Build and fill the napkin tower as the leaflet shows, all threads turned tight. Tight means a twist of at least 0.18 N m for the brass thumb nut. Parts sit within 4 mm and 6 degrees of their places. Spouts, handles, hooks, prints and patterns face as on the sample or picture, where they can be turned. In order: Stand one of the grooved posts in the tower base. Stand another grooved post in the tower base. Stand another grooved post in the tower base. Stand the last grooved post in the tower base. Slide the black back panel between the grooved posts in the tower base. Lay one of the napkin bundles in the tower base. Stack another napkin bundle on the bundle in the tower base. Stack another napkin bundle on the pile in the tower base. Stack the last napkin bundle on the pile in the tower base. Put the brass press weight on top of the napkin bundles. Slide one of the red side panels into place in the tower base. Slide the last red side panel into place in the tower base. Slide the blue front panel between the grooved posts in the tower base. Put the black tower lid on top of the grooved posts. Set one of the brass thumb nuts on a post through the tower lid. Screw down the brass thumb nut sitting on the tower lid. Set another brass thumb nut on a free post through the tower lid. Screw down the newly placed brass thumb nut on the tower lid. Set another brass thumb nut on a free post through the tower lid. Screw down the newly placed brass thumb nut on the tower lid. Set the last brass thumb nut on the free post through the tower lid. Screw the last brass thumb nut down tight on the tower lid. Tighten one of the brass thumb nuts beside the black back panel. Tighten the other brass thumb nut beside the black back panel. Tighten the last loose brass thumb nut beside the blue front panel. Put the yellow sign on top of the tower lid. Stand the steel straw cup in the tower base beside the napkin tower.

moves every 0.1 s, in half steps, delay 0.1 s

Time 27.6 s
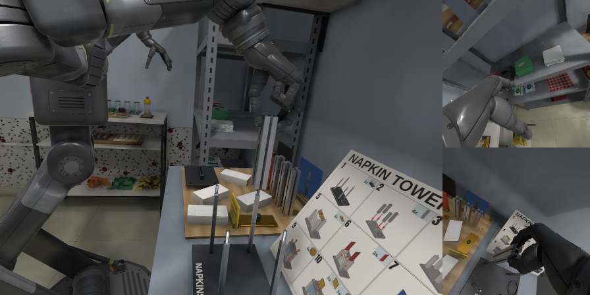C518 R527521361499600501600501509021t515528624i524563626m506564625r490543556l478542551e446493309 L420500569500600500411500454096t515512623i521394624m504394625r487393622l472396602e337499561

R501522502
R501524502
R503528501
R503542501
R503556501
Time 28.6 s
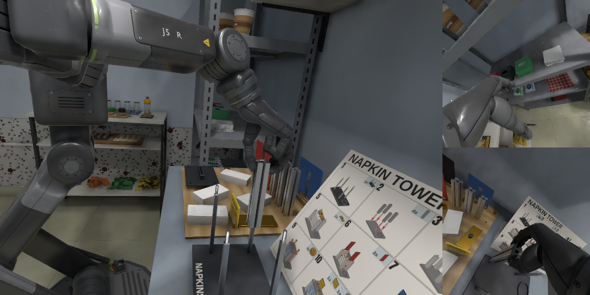C518 R527546361499600501600501509021t515528624i524563626m506564625r490543556l478542551e442491309 L420500569500600500411500453096t515512623i521394624m504394625r487393622l472396602e337499561

R501566502
R501556502
R501544502
R501530502t503514496m499493497
R501520502
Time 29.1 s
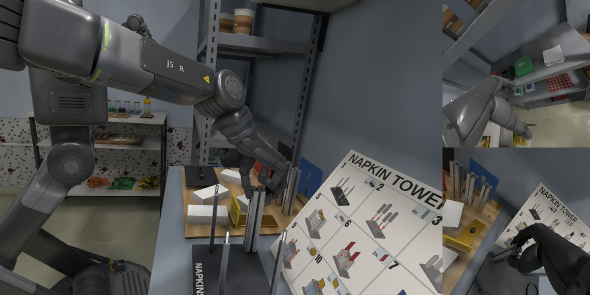C518 R527559361499600501600501509021t515528624i524563626m506564625r490543556l478542551e444491309 L420500569500600500411500453096t515512623i521394624m504394625r487393622l472396602e337499561

hold
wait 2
Rt501510497i499494498m500495498
Rt500503499i500498499m500498499
R501496502t500499500i500501500m500501500
R501492502t500499500i500501500m500501500e497508499
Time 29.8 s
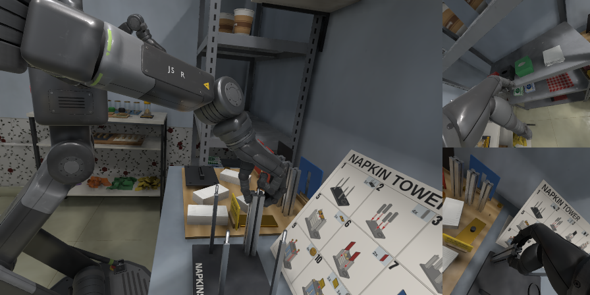C518 R527561361499600501600501509022t516527624i524564625m506565625r490543556l478542551e445491310 L420500569500600500411500453096t515512623i521394624m504394625r487393622l472396602e337499561

R501476502t500498500i500502500m500502500
R502460504t501500500i500501500m500500499
R506440508500498500500t501497500i500503500m500503500
R513432518t500494500i500508500m500507500r500499502l500499501
R535448543500496500500t499495500r500498506l500498505
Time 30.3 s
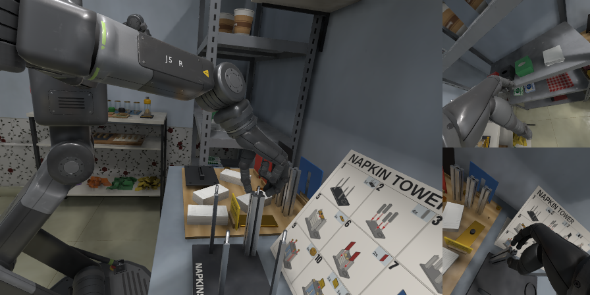C518 R527553362499600501600501509026t516525624i524566626m506567625r490543556l478542551e444492309 L420500569500600500411500453096t515512623i521394624m504394625r487393622l472396602e337499561

R554474569r500499505l500499504
R565496586498496501500i500501500r500499503l501499506
R567506590498496501500r500498504
R566510588500496500500l501499504
R566510588r500499503l500500502
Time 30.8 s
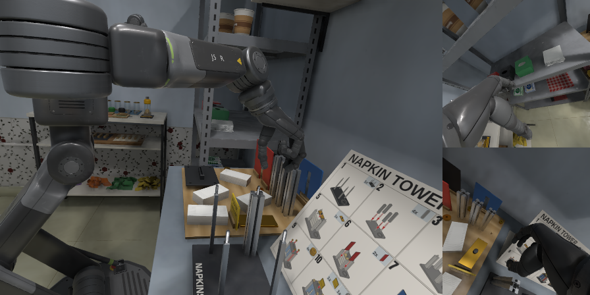C518 R540547378499600500599501513038t515520624i524574626m506573625r490540562l479539557e463499316 L420500570500600500411500453096t515512623i521394624m504394625r487393622l472396602e337499561

R565510586499496498500e584534566
R563510587499496498500r500501501e577524569
R561510583499496498500r500501501e570524573
R556514577r500501501e560524571
R536522551501498497500
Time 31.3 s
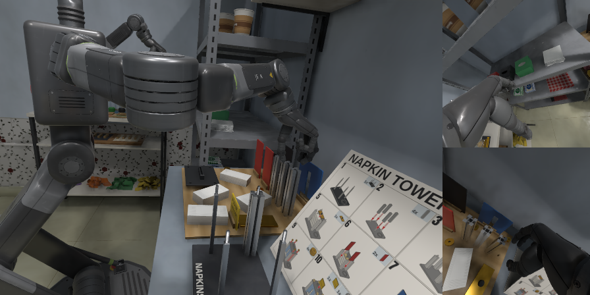C518 R558550403499600500599501516038t515520624i524573626m506573625r490540565l478539559e488509338 L420500570500600500411500454096t515512623i521394624m504394625r487393622l472396602e337499561

R518528522501498497500
R504522504
hold
hold
hold
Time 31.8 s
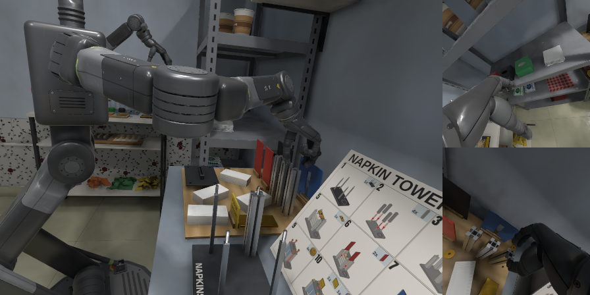C518 R562555408500600500599500517038t515520624i524573626m506573625r490540566l478539559e489511341 L420500570500600500411500454096t515512623i521394624m504394625r487393622l472396602e337499561

hold
hold
R499498498
R498498496
R498498496
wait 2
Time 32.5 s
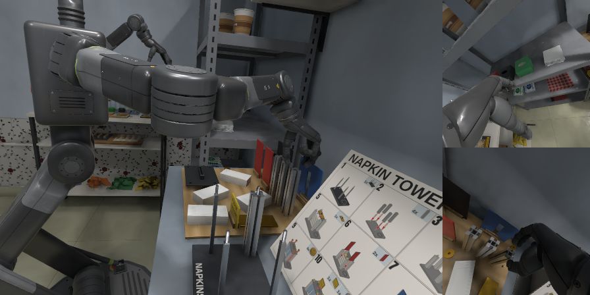C518 R561555407500600500599500517038t515520624i524573626m506573625r490540566l478539559e489511340 L420500570500600500411500453096t515512623i521394624m504394625r487393622l472396602e337499561

R499512498
R496524497498498501500
R498532496
R499532498t500503500i500496500m500498500
R500526500t500505500i500494500m500496500
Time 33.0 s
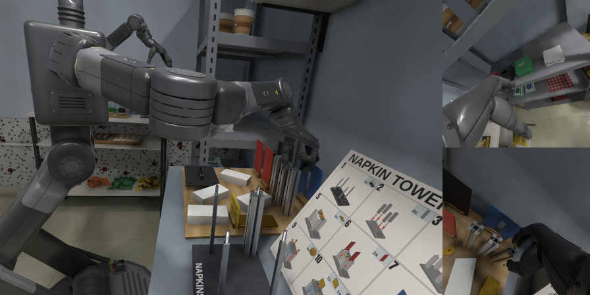C518 R561560407499600499598501518038t515520624i524573626m506573625r490540566l478539559e489512340 L420500570500600500411500454096t515512623i521394624m504394625r487393622l472396602e337499561

R500518500i500494500m500496500
Rt500504500i500494500m500496500
R499504498t500504500i500494500m500496500
Rt500504500i499494500m500496500
Rt500501500i499498499m500496500
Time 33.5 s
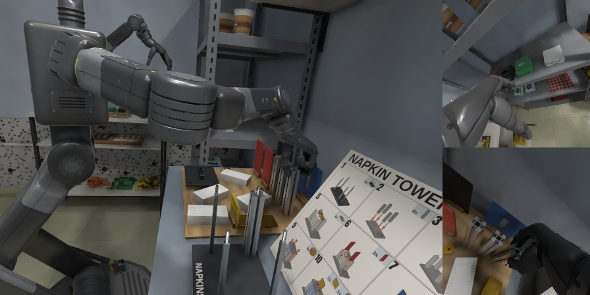C518 R561563407499600500598501518024t515527625i524564626m506566625r490540566l478539559e488513340 L420500570500600500411500453096t515512623i521394624m504394625r487393622l472396602e337499561

Rt500499500m500496500
Rm500498500
Rt500507498i500495499
Rt501514497i500493499m500498499r500500497l501500498
Rt501517496i499492499m500496498
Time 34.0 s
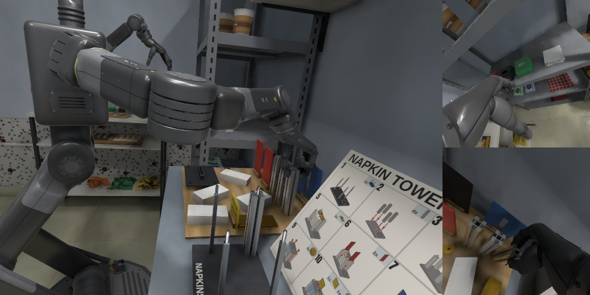C518 R561563407499600499598501518022t515526624i524563625m506564625r490540566l478539559e488513340 L420500570500600500411500453096t515512623i521394624m504394625r487393622l472396602e337499561

R500488500i499492498m500495497r500500497l501500497
R500470500i498491497m500494497r500500497
R502448499r500500497l501500498
R500430500r500500497l500500498
R497414495
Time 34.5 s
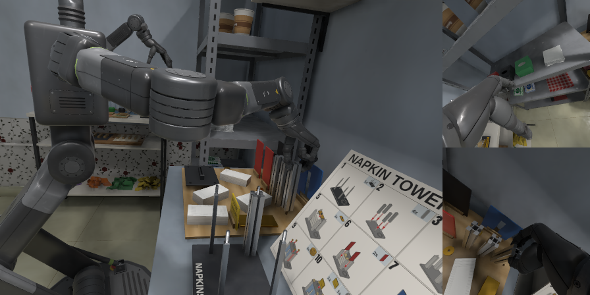C518 R561555407499600499598501518021t515528624i524563626m506564625r490540560l479539555e489511340 L420500570500600500411500453096t515512623i521394624m504394625r487393622l472396602e337499561

R493400481r500501497l500500498
R484408454500502500500
R472430425l500501498
R463452402500502500500r499501498
R460462393500502500500
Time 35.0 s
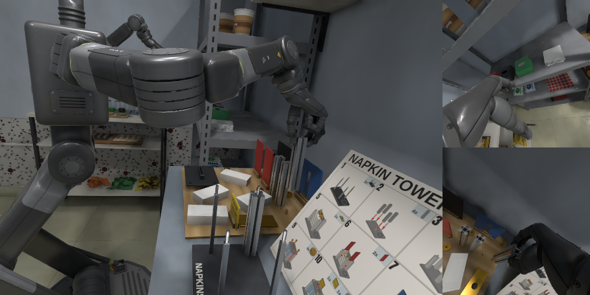C518 R556535393500600500599500517021t515528624i524563626m506564625r490541557l479540552e481505330 L421500570500600500411500454096t515512623i521394624m504394625r487393622l472396602e337499561

R462464392
R463464393501502502500r500502499l500501499
R462464396
R461464394498502501500
R461464394498502501500
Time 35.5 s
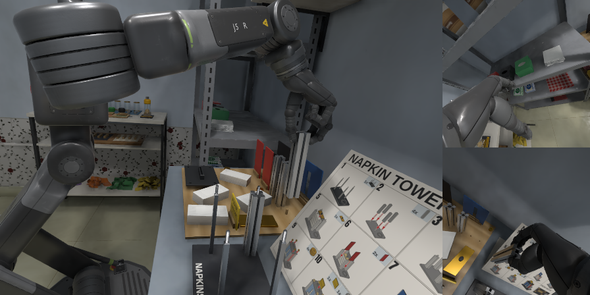C518 R546526365500600500599500515021t515528624i524563626m506564625r490543556l478541551e461498315 L420500569500600500411500454096t515512623i521394624m504394625r487393622l472396602e337499561

R462464396e426486468
R462466396500502500500e431494474
R462466396
R465466397501502502500
R466466401499502503500
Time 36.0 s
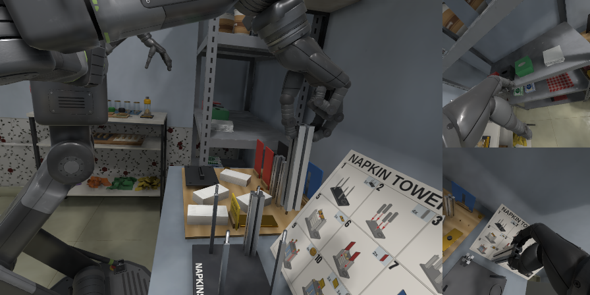C518 R536518338500600500599500514021t515528624i524563626m506564625r490543556l478541551e443495309 L420500569500600500411500454096t515512623i521394624m504394625r487393622l472396602e337499561

R473478422
R482496451
R493508477
hold
hold
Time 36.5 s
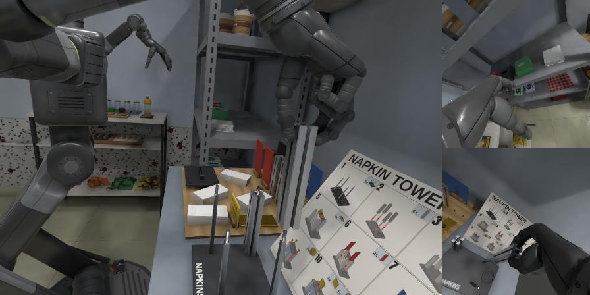C518 R531517325499600499599501513021t515528624i524563626m506564624r490543556l478541551e437495307 L420500569500600500411500454096t515512623i521394624m504394625r487393622l472396602e337499561

Rt503515496
hold
hold
hold
R502498504
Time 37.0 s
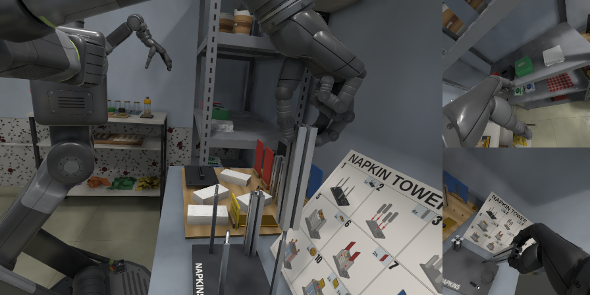C518 R531516325499600499599501513021t516528624i524563626m506564624r490543556l478541551e437495307 L420500569500600500411500454096t515512623i521394624m504394625r487393622l472396602e337499561

R503498505
hold
hold
hold
hold
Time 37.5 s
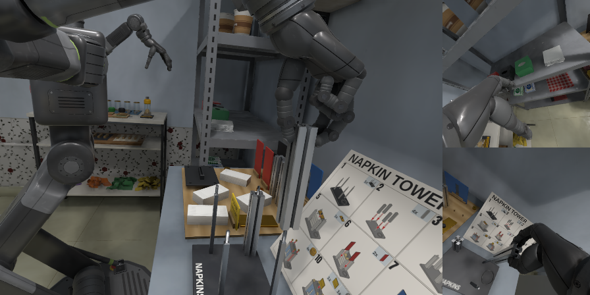C518 R531517326499600499599501513021t516528624i524563626m506564624r490543556l478541551e437495307 L420500569500600500411500453096t515512623i521394624m504394625r487393622l472396602e337499561

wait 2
R503506501503504501500
R506514499505508502500
R504520500
R503520501503502501500
R501522502
